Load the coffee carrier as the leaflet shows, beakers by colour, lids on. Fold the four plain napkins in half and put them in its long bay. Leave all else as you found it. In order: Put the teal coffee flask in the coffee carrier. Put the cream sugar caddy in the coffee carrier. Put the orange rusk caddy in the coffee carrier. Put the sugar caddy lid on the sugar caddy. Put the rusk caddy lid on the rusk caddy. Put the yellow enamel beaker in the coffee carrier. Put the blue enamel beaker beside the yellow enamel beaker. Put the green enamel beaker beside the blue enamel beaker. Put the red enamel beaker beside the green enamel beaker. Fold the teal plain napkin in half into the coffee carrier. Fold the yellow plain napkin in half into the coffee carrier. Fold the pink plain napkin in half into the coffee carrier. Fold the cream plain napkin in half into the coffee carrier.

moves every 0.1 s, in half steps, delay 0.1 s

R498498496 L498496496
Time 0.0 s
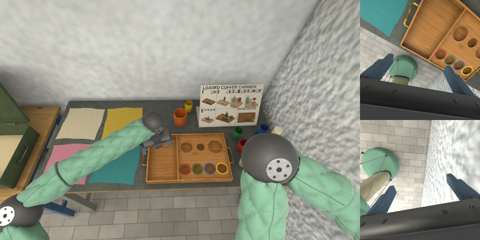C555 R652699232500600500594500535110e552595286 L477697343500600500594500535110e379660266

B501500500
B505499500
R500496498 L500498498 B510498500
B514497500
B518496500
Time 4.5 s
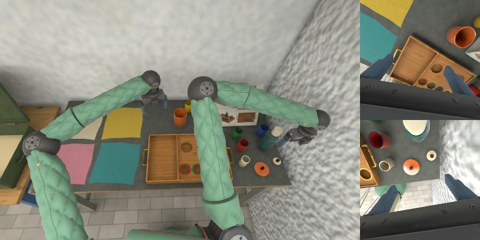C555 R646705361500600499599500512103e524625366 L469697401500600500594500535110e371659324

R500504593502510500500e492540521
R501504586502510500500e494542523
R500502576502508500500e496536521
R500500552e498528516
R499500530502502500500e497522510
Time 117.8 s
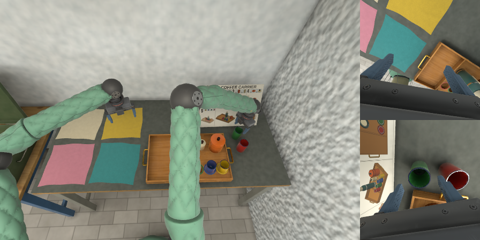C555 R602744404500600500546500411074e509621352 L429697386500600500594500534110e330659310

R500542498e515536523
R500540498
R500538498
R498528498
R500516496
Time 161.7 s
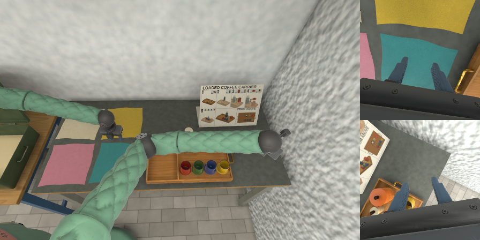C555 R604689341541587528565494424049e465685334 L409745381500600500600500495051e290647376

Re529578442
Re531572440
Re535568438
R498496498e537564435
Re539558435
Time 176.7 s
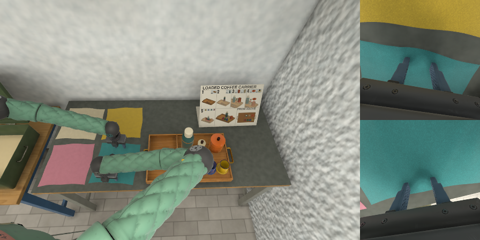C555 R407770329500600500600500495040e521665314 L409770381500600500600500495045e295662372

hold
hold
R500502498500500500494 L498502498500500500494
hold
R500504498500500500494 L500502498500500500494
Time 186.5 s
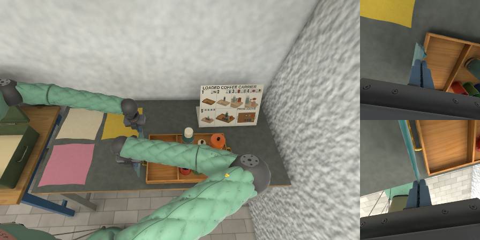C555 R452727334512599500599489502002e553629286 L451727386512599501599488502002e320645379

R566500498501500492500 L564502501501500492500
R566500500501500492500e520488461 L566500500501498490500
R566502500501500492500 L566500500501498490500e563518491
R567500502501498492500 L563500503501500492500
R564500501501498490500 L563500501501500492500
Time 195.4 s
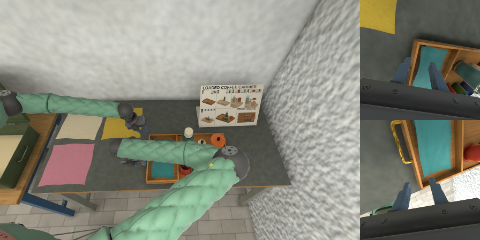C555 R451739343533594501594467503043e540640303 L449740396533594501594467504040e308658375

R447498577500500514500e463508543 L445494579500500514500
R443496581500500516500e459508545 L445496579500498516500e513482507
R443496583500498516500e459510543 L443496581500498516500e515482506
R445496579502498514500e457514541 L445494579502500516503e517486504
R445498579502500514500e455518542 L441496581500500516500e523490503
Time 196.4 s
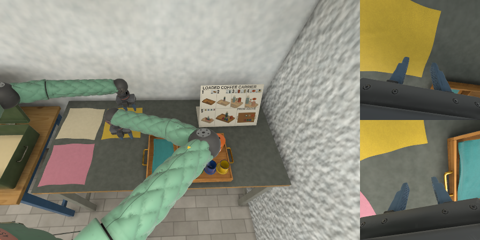C555 R424740385507600499600493505049e520645322 L421739438508600499600493505047e310649378

R449512560501498510500e442526539 L447512561501500512500e538510498
R454518552501498508500e442524535 L451518550501498508500e534512498
R454526540 L455524542
R459532531 L459530531
R466530522 L464530522
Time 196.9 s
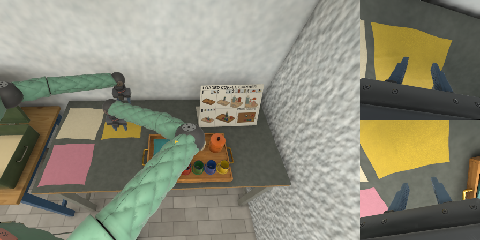C555 R411745399501600499600499506049e508651330 L409745452500600499600500506050e312650378

R472526517 L472526515
R481518508 L483516510
R491510505 L491508505
L496500500
R498498498 L498498498
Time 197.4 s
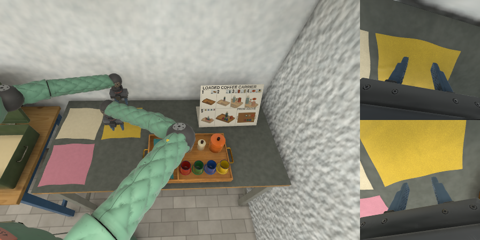C555 R406751403501600499600499506049e502654332 L403750456500600500600500506050e311653377

hold
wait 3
R502496498 L502496498
R504496498 L504496496
hold
hold
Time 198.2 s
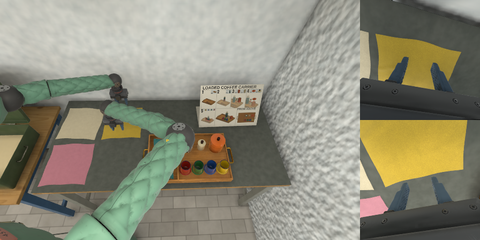C555 R406751403501600500600499506049e503654332 L403750456500600500600500506050e311653377

L500496498
hold
R500502498 L500500498
R500508500 L500506498
R500518500 L500520498500502502500
R500530500 L500532498
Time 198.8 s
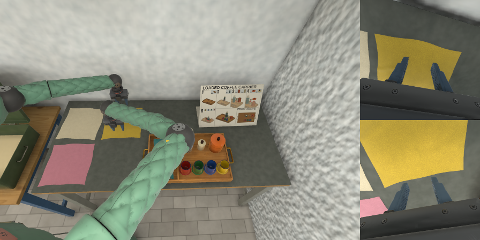C555 R406753404501600499600499506049e502655332 L403752456500600500600500506050e312654377

R500542500502502502500e478528503 L500542498e549534490
R500546500 L498546500e549532488
R502540500 L498542500502500500500
R500536498 L498538498
R500530498 L500530498
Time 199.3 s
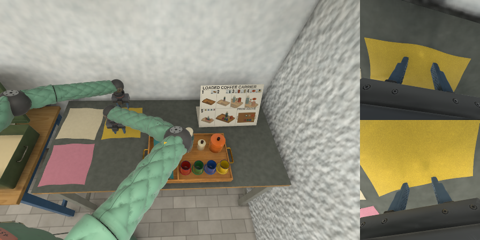C555 R406764404500600500600500505049e500661332 L403764457500600500600500505050e317660375

R500528498 L500526496
R500522498 L500520496
R500514498 L498512498
R500504498 L498504498
R500500498
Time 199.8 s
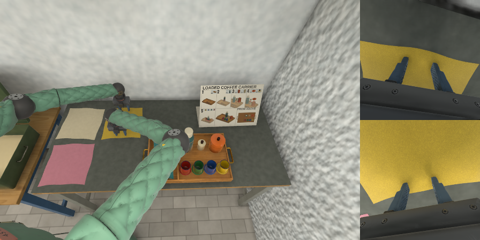C555 R406770404500600500600500505049e498664331 L403770457500600500600500505050e319663374

hold
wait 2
R500498498 L500496498
R500500498 L500500498
R500502498 L500502498
R500504498 L500502498
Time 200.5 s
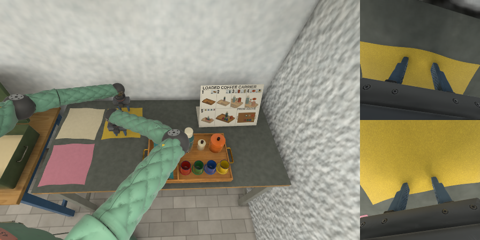C555 R406770404500600500600500505049e498665331 L403770457500600500600500505050e319664374

R500504496 L500504496
R500504496
R500504498500500500495 L500502498500500500494
hold
hold
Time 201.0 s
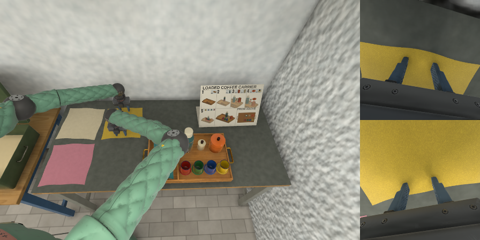C555 R406770404500600500600500505049e497665331 L403770457500600500600500505044e320664374

L500504496
hold
hold
R500502496500500500492 L500502496500500502493
hold
hold
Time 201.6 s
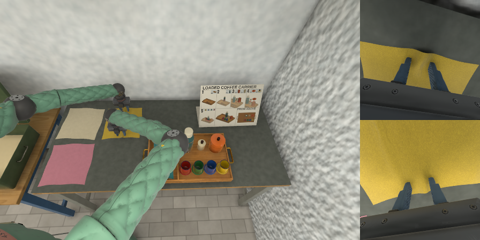C555 R406770404500600500600500505038e497665331 L403770457499600500600501505037e320664374

hold
R500504496500500500493 L498502496500498500494
hold
R500502496 L498502496
L498502496500500502497
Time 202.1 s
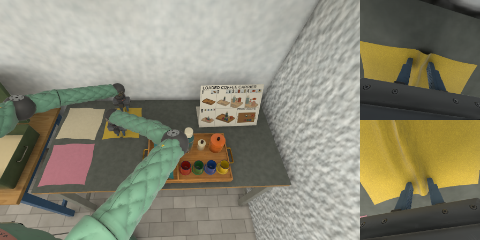C555 R406770404500600500600500505031e497665331 L403770457500600500600500506032e320664374

R500502496500500500494 L498504496500500500493
hold
R500504496500500500497 L498502496
hold
R500502496500500500495 L498504496500500502494
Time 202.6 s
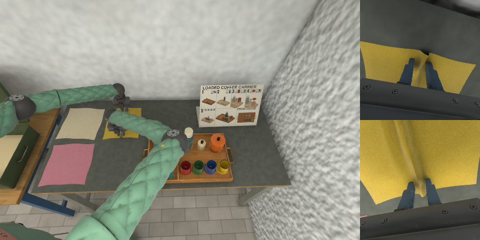C555 R406770404500600500600500505024e497665331 L403770457500600500600500506025e320664374

hold
R502504498
L498502496
R500504496500500500493 L498502496500500500493
R500502496
L498504496
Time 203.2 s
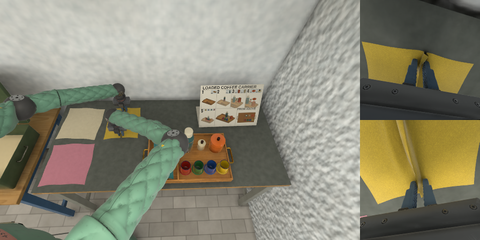C555 R406770404500600500600500505013e497665331 L403770457500600500600500506013e320664374

R500504496
R500504496500500500495 L498504496500500500495
L500502496
hold
L500504496
R500502496500500500495 L500504496500500502495
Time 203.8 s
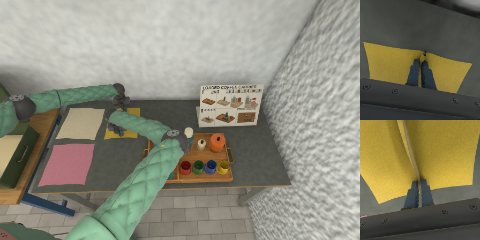C555 R406770404500600500600500505008e497665331 L403770457500600500600500505007e320664374

hold
L500502496500500500500
R502504496
hold
hold
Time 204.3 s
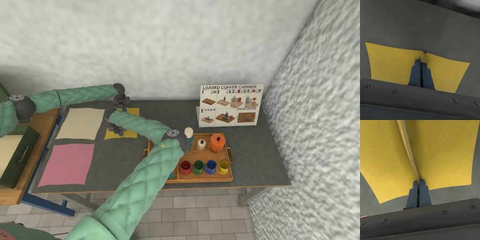C555 R406770404500600500600500505002e497665331 L403770457500600500600500505002e320664374

L500504496
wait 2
R500498496 L500498496
R500492496 L500492496
R500482498 L500482498
R502468498 L500468496
R502454496 L498452496
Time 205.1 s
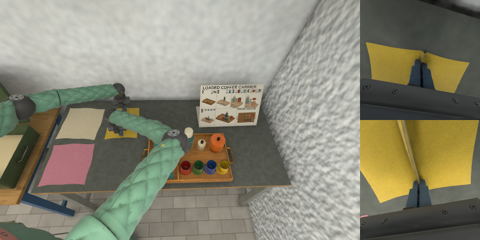C555 R406769404500600500600500505002e498664331 L403769457500600500600500505002e318663374

R499446494 L498444496
R498440496e501476508 L500438498
R500438498500498500500e503474508 L502438498
R502434500e505474505 L500434500e513476507
R502434498e505476505 L500434498e513474507
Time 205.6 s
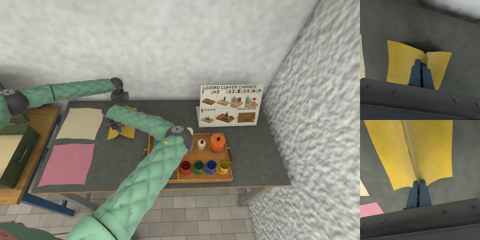C555 R406755404500600500600500506002e502656332 L403755457500600501600500505002e312655376

R502434496e505474505 L502432496e511476505
R503438492e504478504 L505436491e513484505
R508442483e512480499 L510442485500500498500e513486505
R517448476e519478494 L515446476
R528458463e530484484 L528458463
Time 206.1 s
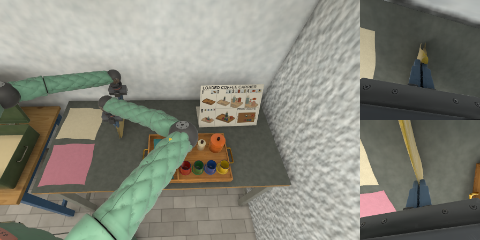C555 R408739402500600500600500506002e508648331 L405739455500600500600500505002e308647378

R537466451500500498500 L539464451500500498500
R547474440500502496500 L547472440
R552478431 L552478431500500496500
R554484425500500496500 L556484425500502496500
R557486423500500496500e553488458 L557486423500502496500e530508500
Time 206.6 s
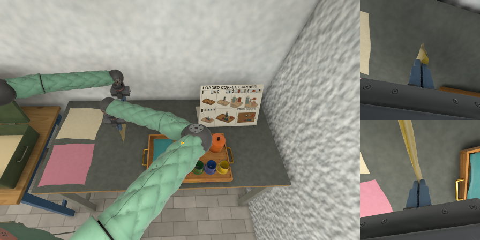C555 R418732389502600501600498505002e522644321 L415732441502600500600498505002e307645378

R557486423500500496500 L559484423500502496500e536506502
R555486423500500496500 L558484425500500496500e534506500
R555486423500502496500 L557486423500500496500e536510500
R556486425500502496500 L556486425500500496500e538512500
R556488427498500496500 L556486427500500496500e540512499
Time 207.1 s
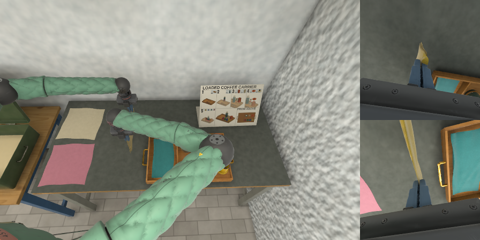C555 R433729369505600501600495505002e537639307 L431729422505600500600495505002e312644379

R554488429497500494500 L556486429500502496500e544514499
R555490435499500494500 L557488437499502494500e546512499
R558492443499502494500 L558492443499500494500
R559494451499502494500 L559494451501500494500
R558496459499500494500 L560496459501500494500
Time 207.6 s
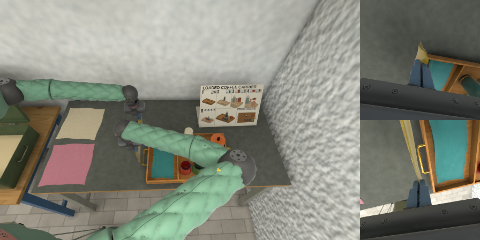C555 R449727353509600501599491504002e549636292 L446727406509600500599491504002e320645379

R561498467501500492500 L559498469501500492500
R561500473501500492500e525490457 L561500473499500492500e560518493
R561502475499500492500e523490459 L561500475501500492500
R560502477499500492500e523490459 L561498475501500492500
R561500475501500492500e523492455 L559500475501500492500
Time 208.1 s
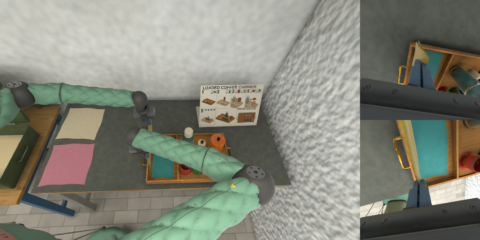C555 R465728346515599501599485504002e557633278 L462728398515599501599485504002e332648377

R559500475501500492500 L560498477501500492500
R559500475499500492500 L561500475501500492500
R559500475499500492500 L561500475501500492500
R556500477501502492500 L556500477501500492500
R552502480501500492500 L550500480501500492500e555514486
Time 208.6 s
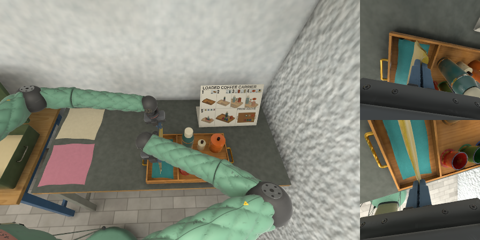C555 R481729340521598501598479504002e563632265 L479728392522598501598478504002e343652375

R542500483499500494500 L540500483
R533498486500500496500 L531498486500500496500
R519498490 L521498488
R511498493502500498500 L511496493
L504496496502500498500
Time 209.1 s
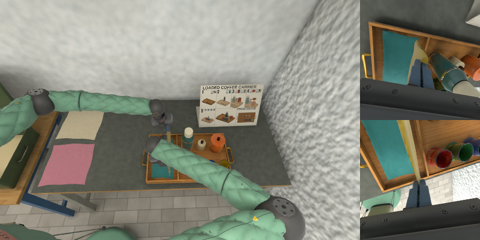C555 R490729336525597501597475504002e565631258 L488729389525597501597475504002e350653373

R500498498500500498500 L500496498
hold
R498496498
hold
hold
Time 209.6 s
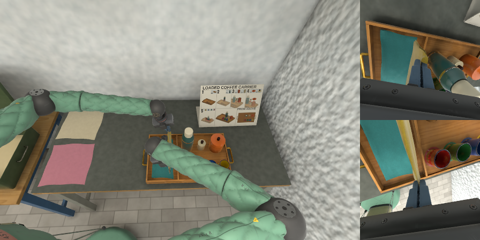C555 R491729336526597501597474504002e565631258 L488729389526597501597474504002e350653373

R496496496
L496496498
L494496499
R496498498
Re497498510
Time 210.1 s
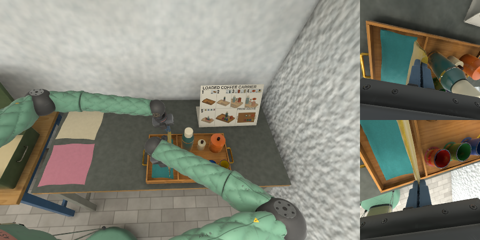C555 R491729336526597501597474504002e565631258 L488729389526597501597474504002e349653373

hold
R498496498
hold
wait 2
R500502500500500498500 L502502498500500498500
R504508500500500496500 L506510499500502496500
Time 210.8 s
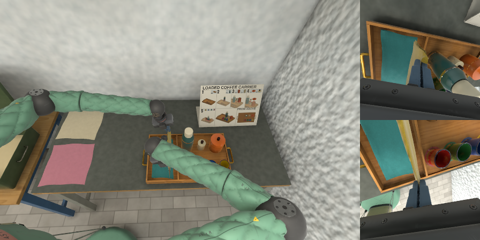C555 R491729336526597501597474504002e565630259 L488729389526597501597474504002e349653373

R510518499501500492500 L512520501499502492500
R514526500501502488500 L516528502501500488500
R514530500501502488500 L518530500500500486500
R512530501501500488500 L514530498501500488500
R508528499 L510526499501500492500e518528486
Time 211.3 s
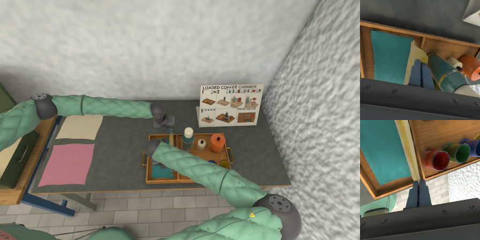C555 R494736337533594501594467503002e564634262 L492736389534594500594466503002e350661371

R506524497499500494500 L506524497501500494500e521522488
R502520498499500494500 L502520498
R494520497501500494500 L494520497502500496500
R484518498501500494500e488512532 L486518498501500494500
R478516499501500494500e484510538 L478516499499500492500
